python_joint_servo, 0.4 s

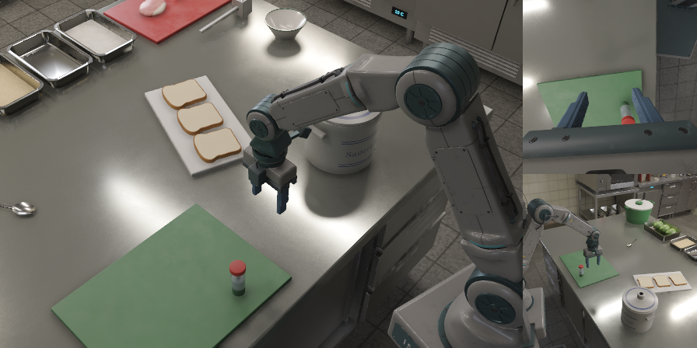R joints 69 26 1 105 -1 48 -79, 243 -453 190, 0 0 -100, -20 98 0, 64. Torso joints 592. Base. Camera 727 280 1159, -37 -59 -71, -85 53 0
arm.servo_j([1.199, 0.456, 0.017, 1.839, -0.017, 0.846, -1.371])
arm.gripper.move(0.064)
torso.move(0.592)
base.move(0.000, 0.000, 0.000)

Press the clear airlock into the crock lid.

arm.servo_j([1.006, 0.492, 0.039, 1.855, -0.029, 0.796, -1.152])
